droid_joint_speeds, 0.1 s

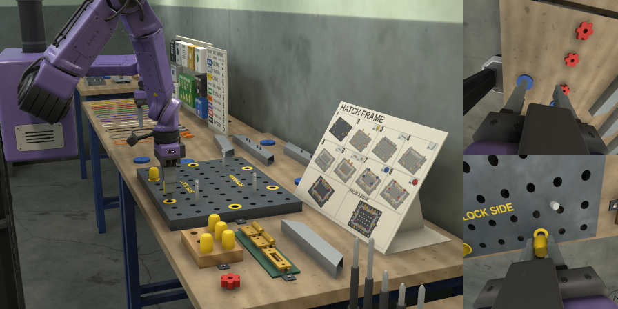R joints 147 6 22 132 -36 -28 62, 354 -144 893, 0 0 -100, 3 -100 0, 27. L joints 148 95 31 119 50 111 -98, 399 415 941, 0 0 -100, 100 2 0, 55. Torso joints 753. Base. Camera 98 -1551 1384, 28 92 -27, 95 -30 -1

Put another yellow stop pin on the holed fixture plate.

[-0.04, -0.03, -0.02, -0.01, -0.03, 0.05, 0.00, 0.81, 0.00, 0.00, 0.00, 0.00, 0.00, 0.00, 0.00, 0.41, 0.000, 0.000, 0.000, 0.00]
